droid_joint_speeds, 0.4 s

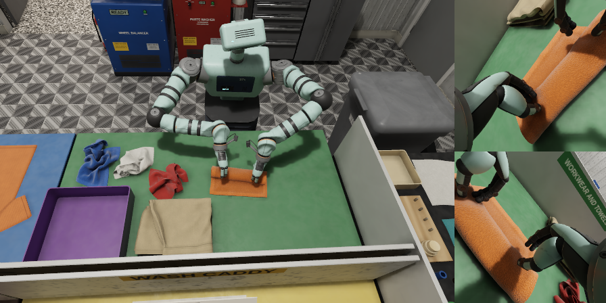R joints 85 46 -70 113 69 -98 111, 554 -55 859, 10 0 -99, 99 10 10, 27, tips 13 20 105, 18 59 105, 4 59 105. L joints 114 52 -107 101 94 -56 83, 561 94 843, -22 2 -98, -95 22 22, 14, tips 13 -26 104, 18 -52 105, 3 -52 105. Torso joints 161. Base. Camera 1213 -97 1953, -58 5 -81, 1 100 5

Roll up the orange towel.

[0.00, 0.01, -0.01, 0.11, 0.08, -0.10, 0.11, 0.60, 0.000, -0.007, 0.000, 0.000, 0.005, 0.000, 0.000, 0.005, 0.000, -0.01, -0.05, 0.06, -0.20, 0.54, -0.16, -0.36, 0.68, 0.000, 0.014, 0.000, 0.000, -0.012, 0.000, 0.000, -0.012, 0.000, 0.000, 0.000, 0.000, 0.000]
